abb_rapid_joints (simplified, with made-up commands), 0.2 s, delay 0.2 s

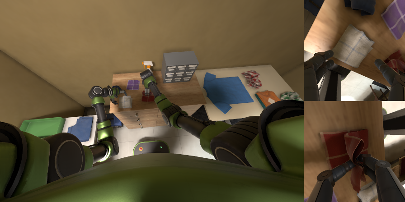R joints -23 28 66 -11 -77 -147, 586 -3 213, -33 5 -94, -93 15 34, 0, tips 0 -4 142, 12 7 146, -12 9 145. L joints 15 3 104 49 -87 113, 528 227 257, 12 -18 -98, 52 -83 22, 89, tips 0 54 145, 12 -53 147, -12 -53 147. Torso joints 728. Base. Camera 97 -4 1015, 45 -4 -89, -8 -100 0
T_ROB_R: MoveAbsJ [-23.0,28.4,66.2,-11.2,-77.3,-147.4], v10, fine, tool0;
T_ROB_R: g_MoveTo 0.0;
T_ROB_R: Set_thumb [0.0,-3.8,142.1];
T_ROB_R: Set_index [11.5,7.1,145.9];
T_ROB_R: Set_middle [-11.5,9.0,145.2];
T_ROB_L: MoveAbsJ [15.3,3.1,103.7,49.5,-87.3,113.2], v10, fine, tool0;
T_ROB_L: g_MoveTo 89.4;
T_ROB_L: Set_thumb [0.0,53.8,145.3];
T_ROB_L: Set_index [11.5,-52.7,146.8];
T_ROB_L: Set_middle [-11.5,-52.7,147.1];
Set_torso [727.9];
Set_base [0.0,0.0,0.0];

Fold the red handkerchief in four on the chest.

T_ROB_R: MoveAbsJ [-20.8,36.4,49.3,-6.4,-75.2,-149.4], v400, fine, tool0;
T_ROB_R: Set_thumb [0.0,8.8,135.2];
T_ROB_R: Set_index [11.5,-7.7,138.9];
T_ROB_R: Set_middle [-11.5,-3.7,139.1];
T_ROB_L: MoveAbsJ [15.3,3.0,103.8,49.5,-87.4,113.2], v10, fine, tool0;
T_ROB_L: g_MoveTo 89.8;
T_ROB_L: Set_thumb [0.0,54.3,146.0];
T_ROB_L: Set_index [11.5,-52.4,146.8];
T_ROB_L: Set_middle [-11.5,-53.1,147.1];
Set_base [0.1,0.0,0.0];
